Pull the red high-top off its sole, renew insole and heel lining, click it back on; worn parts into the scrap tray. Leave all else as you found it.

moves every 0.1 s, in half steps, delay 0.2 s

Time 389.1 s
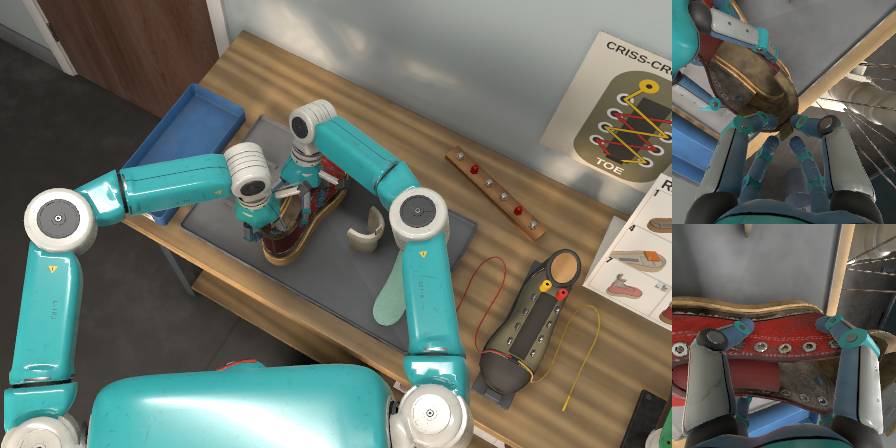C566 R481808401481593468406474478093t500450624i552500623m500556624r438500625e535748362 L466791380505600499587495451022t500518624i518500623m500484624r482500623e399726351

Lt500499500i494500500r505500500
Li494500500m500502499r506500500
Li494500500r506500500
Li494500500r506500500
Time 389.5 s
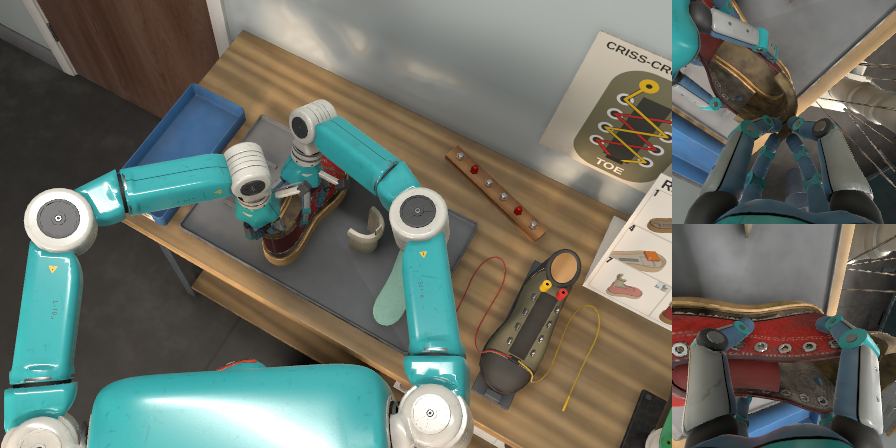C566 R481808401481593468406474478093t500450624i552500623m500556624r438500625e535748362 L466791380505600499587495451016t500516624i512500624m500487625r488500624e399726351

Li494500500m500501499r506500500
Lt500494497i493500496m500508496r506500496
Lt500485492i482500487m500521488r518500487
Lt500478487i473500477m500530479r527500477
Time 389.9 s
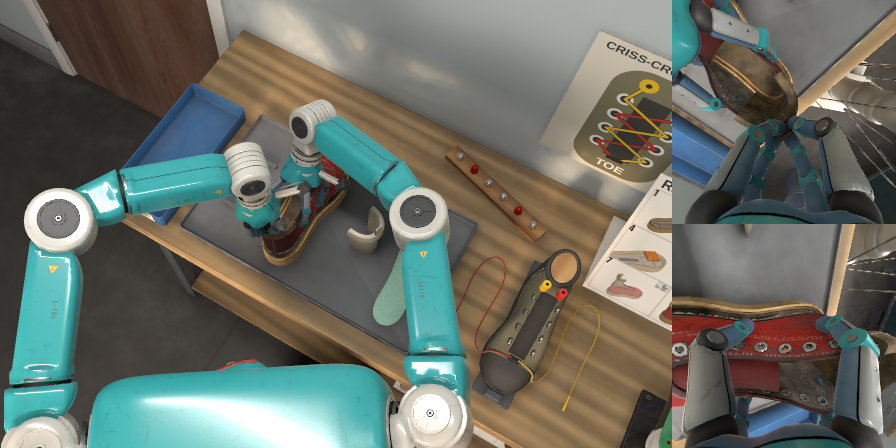C566 R481808401481593468406474478093t500450624i552500623m500556624r438500625e535748362 L466791380505600499587495451016t500516624i507500625m500487624r493500625e399726351

Lt500477486i471500475m500532476r529500476
hold
Lm500531477r528500477
L499494498
L499478498
L499460498
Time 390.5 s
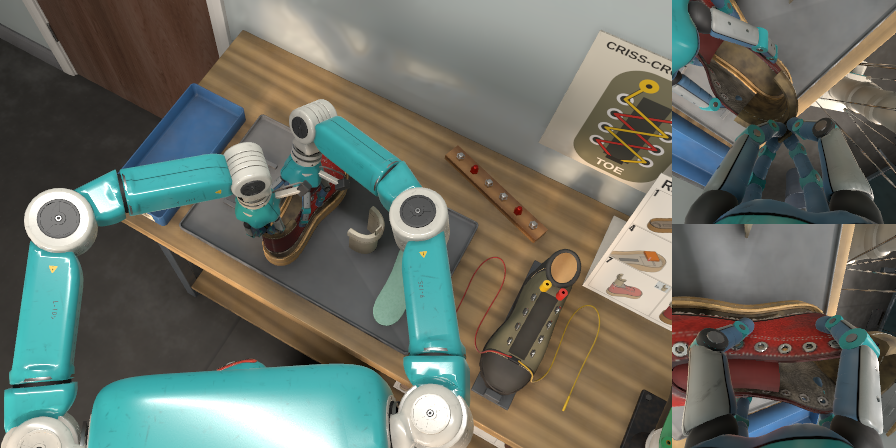C566 R481808401481593468406474478093t500450624i552500623m500556624r438500625e535748362 L466791380505600499587495451012t500514623i505500623m500489623r494500622e399726351

L497448499
R501496497 L497438499
L497430499
L496426500
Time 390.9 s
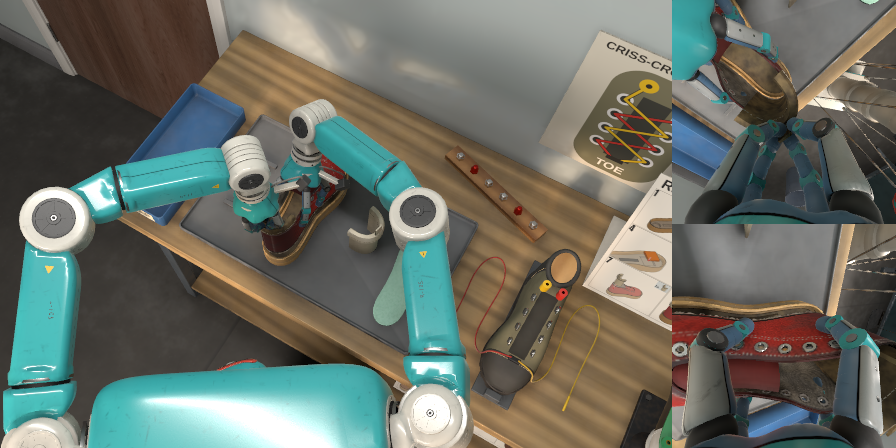C566 R481808401481593468406474479093t500450624i552500623m500556624r438500625e535748362 L466784380505600499587495451012t500514623i505500623m500489623r494500622e399723350

L495426498
L489428501498498501500
L477434508498492501500
L461444516501486502500
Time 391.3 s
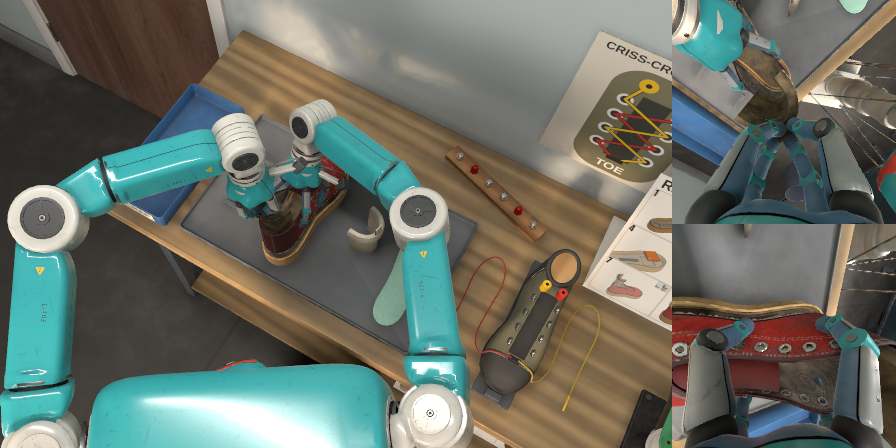C566 R481808401481593468406474479093t500450624i552500623m500556624r438500625e535748362 L465769381505600499587495451012t500514623i505500623m500489623r494500622e399716348

L442462526501478502500
R501492497 L426476535501470502500
R510472493 L415488540500468500500
R522450486 L411494542500470500500
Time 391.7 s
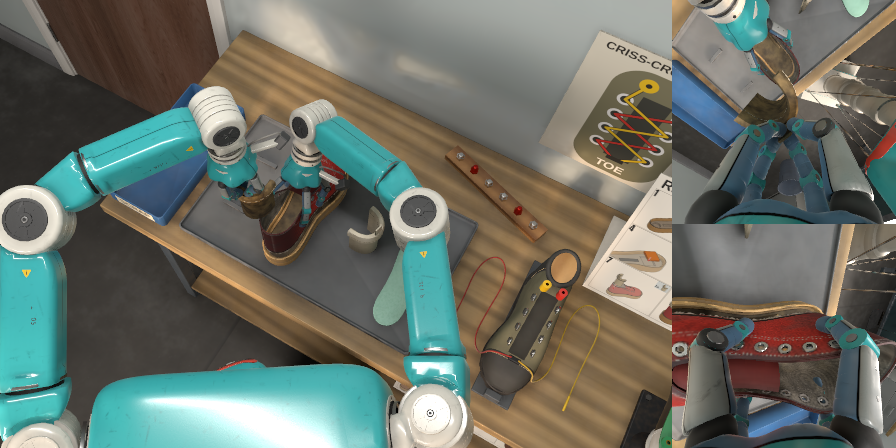C566 R481808401481593468406474478093t500450624i552500623m500556624r438500625e535748362 L457757385504600499592496461012t500514623i505500623m500489623r494500622e395711346

R542442476 L409498541501468502500
R555446467e579458490 L414500539501470502500e459502490
R568450462e586458484 L419510538501470502500e464506492
R573454459 L426524535503470501500e467514497
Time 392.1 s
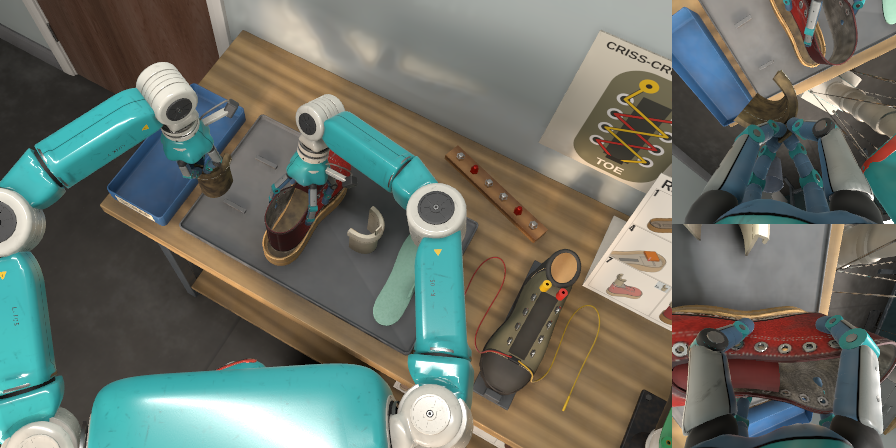C566 R486800398481593468406474478093t500450624i552500623m500556624r438500625e544743362 L437756394504600500599496484012t500514623i505500623m500489623r494500622e384712344

R577454457 L434548530503468501500
R576454455500498500500 L443564525501468502500
R576456455 L451574523501468502500
R578456454 L453582522501468502500
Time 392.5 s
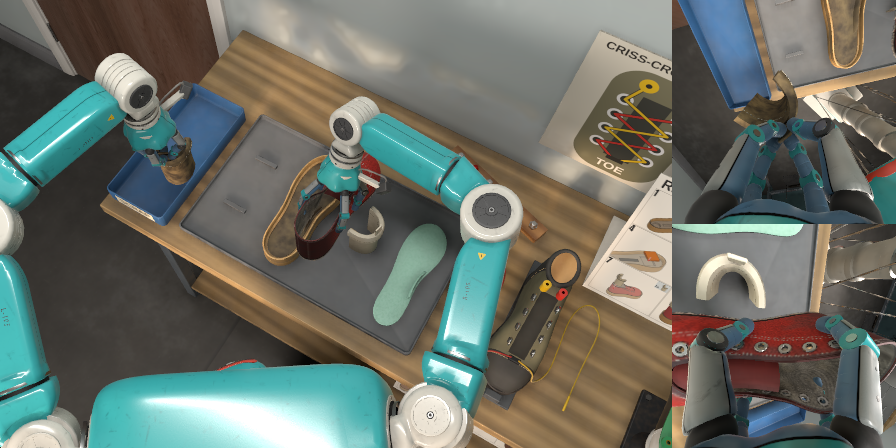C566 R499792391481593468406474478093t500450624i552500623m500556624r438500625e563735357 L422761402503600501600497504012t500514623i505500623m500489623r494500622e376715344

R578458454e571472451 L456584519501470502500
R578456454e567470447 L457580518503472501500
R577456457500500500500 L471554513502478499500
R576458455 L483530507500488500500
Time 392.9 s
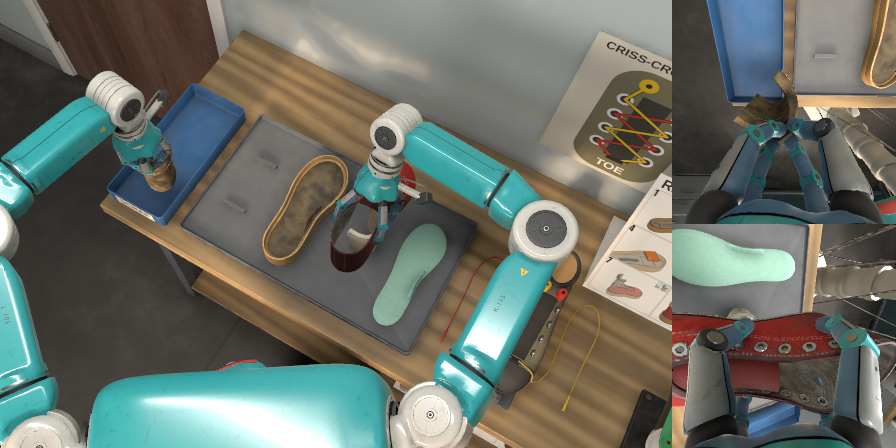C566 R518782380481593468406474478093t500450624i552500623m500556624r438500625e580729347 L410781408501600502595498530012t500514623i505500623m500489623r494500622e372723345

R578460454 L492512502t500478485r527500478
R572466457 L497502499502498499500
R547478473
hold
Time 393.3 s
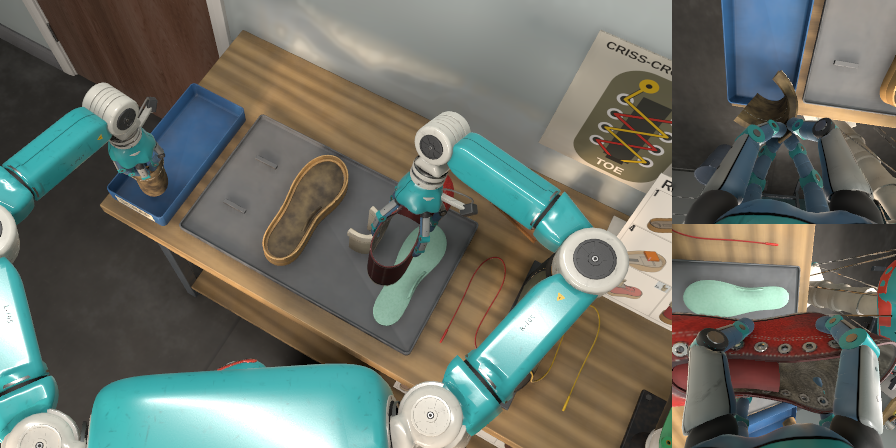C566 R535773370481593468406473478093t500450624i552500623m500556624r438500625e593725334 L406790410501600502591498540012t500514623i505500623m500489623r494500622e370728346

L500498500
hold
hold
hold
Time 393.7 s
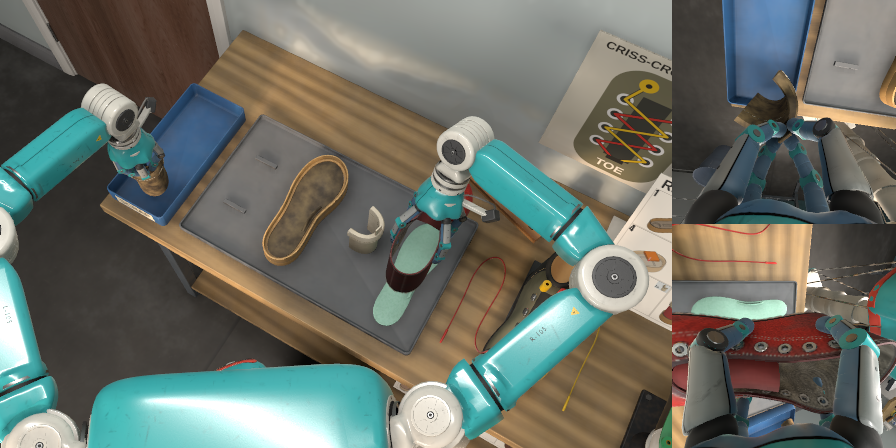C566 R540771367481593468406473478093t500450624i552500623m500556624r438500625e597724329 L405790410502600503591497541012t500514623i505500623m500489623r494500622e370728346

R499496498 L495520496501498502500
L490546494
L493558495501500502500
L496556497
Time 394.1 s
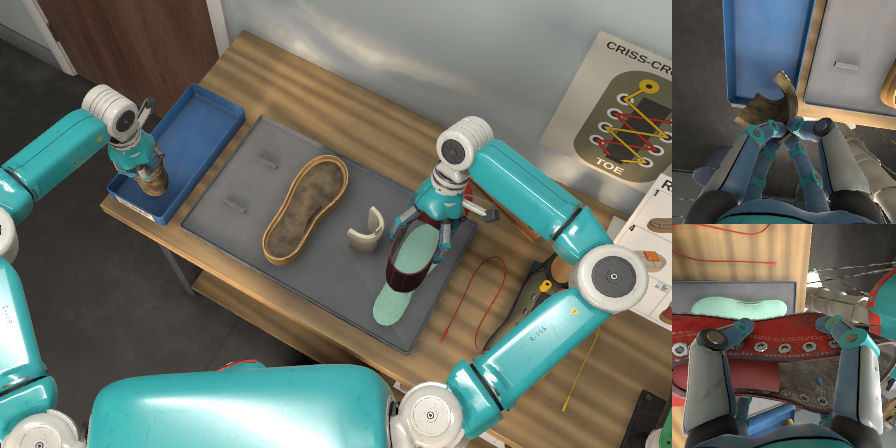C566 R540771367481593468406473478093t500450624i552500623m500556624r438500625e597724329 L405792410501600503591498542012t500514623i505500623m500489623r494500622e369729346

L501544497
L501530497
L501514497
hold
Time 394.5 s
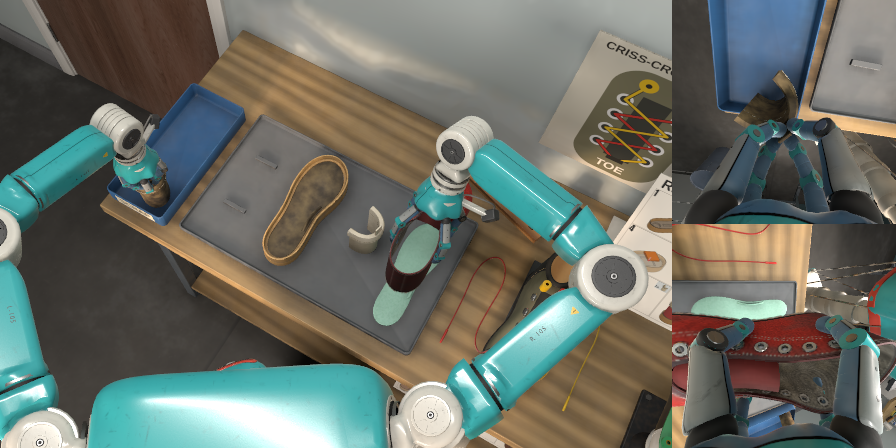C566 R540771367481593468406473478093t500450624i552500623m500556624r438500625e597724329 L404804409500600503591498542012t500514623i505500623m500489623r494500622e369735346

hold
Lt500488494i484500490m500517490r515500491
L499496498t500499500i499500500m500501500r501500500
Lt500501500i501500500m500499500r499500500
Lt500502500i502500500m500498500r498500500
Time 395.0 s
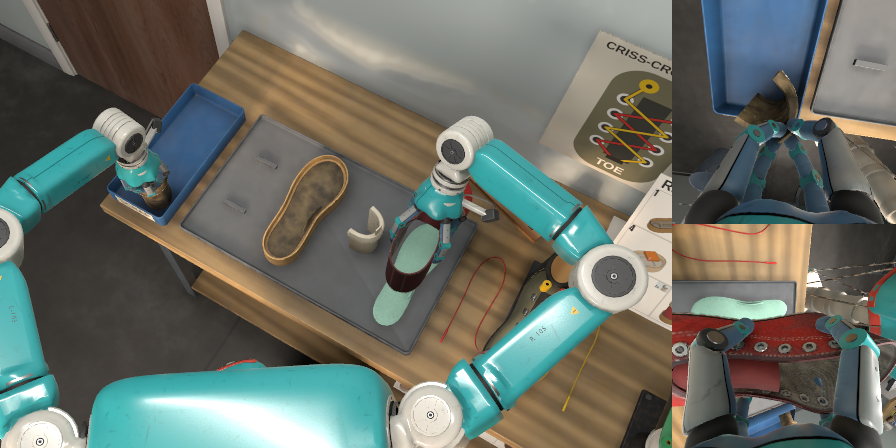C566 R540771367481593468406473478093t500450624i552500623m500556624r438500625e597724329 L404806409500600504591498542012t500514623i506500623m500489623r494500622e369736347

Lt500503499i503500499m500497499r497500499
Lt500508499i512500499m500492499r488500499
Lt500510500i515500500m500490500r485500500
Lt500505500i512500500m500493500r488500500
